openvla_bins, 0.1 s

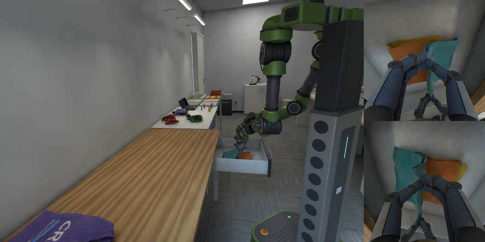R 483 180 1701, -10 96 27, 99 11 -3, 0, tips 0 -9 144, 12 5 145, -12 4 146. L 445 223 1553, -6 91 40, -89 -23 38, 0, tips 0 8 145, 12 -4 145, -12 -3 147. Base. Camera 1411, -6 -96 -27

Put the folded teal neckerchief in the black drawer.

135 133 128 128 128 128 0 128 128 128 128 128 128 128 128 128 134 133 128 128 127 130 0 128 128 128 128 128 128 128 128 128 128 128 128
